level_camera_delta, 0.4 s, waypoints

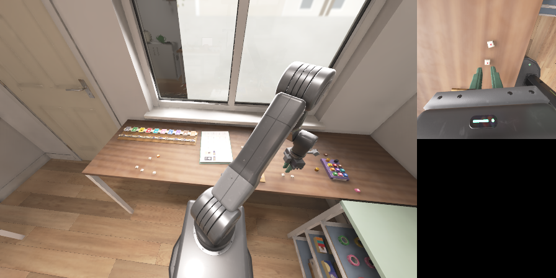R 442 673 446, 0 100 -1, 6 -1 -100, 19. Base. Camera 739, 0 70 72, 100 0 0

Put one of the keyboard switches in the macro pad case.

R504523497500513499500 B500500500
